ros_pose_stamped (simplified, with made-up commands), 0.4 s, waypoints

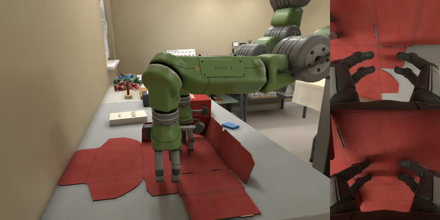R 539 -18 11, 1 0 -100, 0 100 0, 64, tips 18 -41 140, 18 38 140, -18 38 140, -18 -41 140. L 614 164 39, 0 -20 -98, 7 98 -20, 44, tips 18 30 131, 18 -29 130, -18 -30 130, -18 29 130. Base. Camera 666 675 346, -10 -96 -28, -99 12 -4
right_pose: {position: {x: 0.5389, y: -0.0179, z: 0.0110}, orientation: {x: -0.001, y: 1.000, z: -0.002, w: 0.005}}
right_gripper: {position: 0.0635}
right_thumb: {thumb_x: 0.0183, thumb_y: -0.0412, thumb_z: 0.1401}
right_index: {index_x: 0.0184, index_y: 0.0383, index_z: 0.1396}
right_middle: {middle_x: -0.0184, middle_y: 0.0382, middle_z: 0.1399}
right_ring: {ring_x: -0.0184, ring_y: -0.0415, ring_z: 0.1401}
left_pose: {position: {x: 0.6137, y: 0.1638, z: 0.0389}, orientation: {x: 0.034, y: 0.994, z: -0.103, w: 0.005}}
left_gripper: {position: 0.0437}
left_thumb: {thumb_x: 0.0181, thumb_y: 0.0302, thumb_z: 0.1310}
left_index: {index_x: 0.0184, index_y: -0.0295, index_z: 0.1303}
left_middle: {middle_x: -0.0184, middle_y: -0.0296, middle_z: 0.1303}
left_ring: {ring_x: -0.0184, ring_y: 0.0294, ring_z: 0.1302}
base: {forward: 0.0000, left: 0.0000, turn_left: 0.000}

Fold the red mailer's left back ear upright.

right_pose: {position: {x: 0.5363, y: -0.0202, z: -0.0112}, orientation: {x: -0.002, y: 1.000, z: -0.002, w: -0.002}}
right_gripper: {position: 0.0638}
right_thumb: {thumb_x: 0.0182, thumb_y: -0.0399, thumb_z: 0.1416}
right_index: {index_x: 0.0184, index_y: 0.0416, index_z: 0.1427}
right_middle: {middle_x: -0.0184, middle_y: 0.0416, middle_z: 0.1419}
right_ring: {ring_x: -0.0184, ring_y: -0.0394, ring_z: 0.1421}
left_pose: {position: {x: 0.6239, y: 0.1958, z: 0.0164}, orientation: {x: 0.000, y: 0.994, z: -0.109, w: 0.003}}
left_gripper: {position: 0.0438}
left_thumb: {thumb_x: 0.0181, thumb_y: 0.0303, thumb_z: 0.1310}
left_index: {index_x: 0.0184, index_y: -0.0298, index_z: 0.1304}
left_middle: {middle_x: -0.0184, middle_y: -0.0300, middle_z: 0.1304}
left_ring: {ring_x: -0.0184, ring_y: 0.0298, ring_z: 0.1303}
base: {forward: 0.0001, left: 0.0002, turn_left: 0.000}
